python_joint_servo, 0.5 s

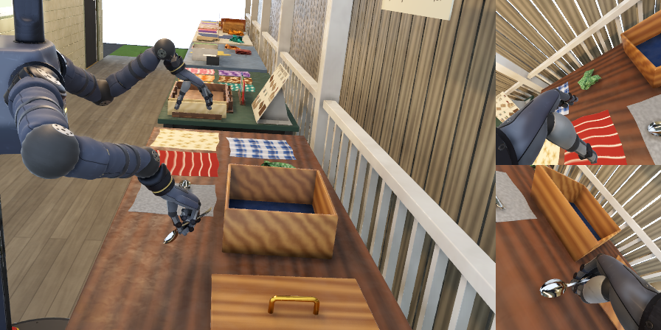R joints 55 85 -85 135 32 -49 62, 401 -299 88, 0 -1 -100, 99 15 0, 0, tips 15 45 123, 23 52 124, 6 52 125, -10 43 56, -22 42 51. L joints 47 48 -23 111 48 -97 31, 555 302 262, 0 0 -100, -100 0 0, 96, tips 15 12 123, 21 -106 124, 4 -106 125, -13 -107 122, -28 -104 102. Torso joints 694. Base. Camera 151 -1453 686, 32 89 -33, 95 -31 8
right.servo_j([0.959, 1.485, -1.475, 2.352, 0.559, -0.860, 1.090])
right.gripper.move(0.000)
right.move_thumb(0.015, 0.045, 0.123)
right.move_index(0.023, 0.052, 0.124)
right.move_middle(0.006, 0.052, 0.125)
right.move_ring(-0.010, 0.043, 0.056)
right.move_little(-0.022, 0.042, 0.051)
left.servo_j([0.821, 0.836, -0.400, 1.946, 0.843, -1.698, 0.546])
left.gripper.move(0.096)
left.move_thumb(0.015, 0.012, 0.123)
left.move_index(0.021, -0.106, 0.124)
left.move_middle(0.004, -0.106, 0.125)
left.move_ring(-0.013, -0.107, 0.122)
left.move_little(-0.028, -0.104, 0.102)
torso.move(0.694)
base.move(0.000, 0.000, 0.000)

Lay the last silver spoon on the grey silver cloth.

right.servo_j([1.051, 1.395, -1.566, 2.379, 0.501, -0.992, 1.228])
right.move_thumb(0.015, 0.046, 0.123)
right.move_index(0.023, 0.051, 0.124)
right.move_middle(0.006, 0.051, 0.125)
right.move_ring(-0.010, 0.042, 0.060)
right.move_little(-0.021, 0.041, 0.053)
left.servo_j([0.822, 0.835, -0.400, 1.942, 0.844, -1.697, 0.544])
